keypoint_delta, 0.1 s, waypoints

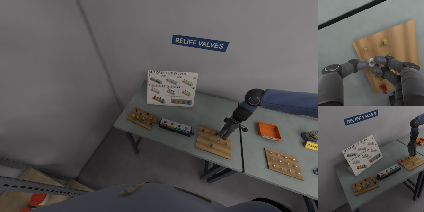R 457 776 390, 0 100 1, -69 1 -72, 7, tips 0 -17 159, 15 16 161, -15 10 160. Base. Camera 830, 0 77 64, 100 1 0

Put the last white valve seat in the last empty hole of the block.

R451483509497501496504501503t500502499i500496498m500501500 B500500500
